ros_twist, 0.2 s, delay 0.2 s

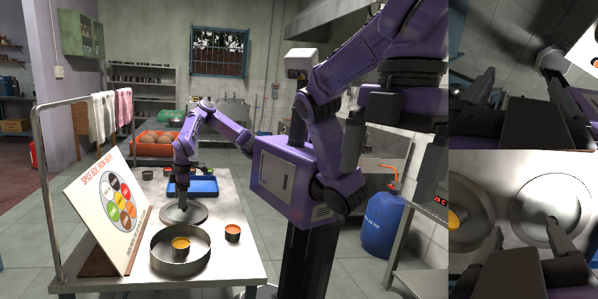R 440 -170 106, 5 0 -100, -11 -99 0, 75. L 340 479 453, 0 0 -100, 0 -100 0, 94. Base. Camera 684 663 573, -43 -86 -28, -90 44 6

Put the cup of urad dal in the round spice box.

right_twist: {linear: {x: -0.017, y: -0.211, z: -0.002}, angular: {x: -0.01, y: -0.07, z: -0.09}}
right_gripper: {position: 0.078}
left_twist: {linear: {x: 0.000, y: 0.000, z: 0.000}, angular: {x: 0.00, y: 0.00, z: 0.00}}
left_gripper: {position: 0.094}
cmd_vel: {linear: {x: 0.000, y: 0.000}, angular: {z: 0.00}}
